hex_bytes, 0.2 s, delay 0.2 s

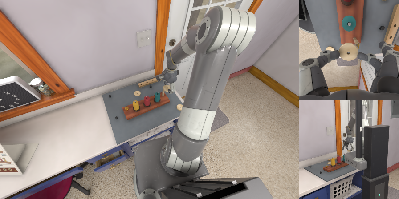R 136 694 590, -1 100 3, -35 -3 94, 49, tips 0 -38 161, 30 95 176, 0 34 160, -30 97 175. Base. Head -15 56. Camera 1662, 0 82 57, 100 0 0

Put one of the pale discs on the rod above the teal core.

8A5803818800800800C75800800800800800800800800800800800800800800800800800
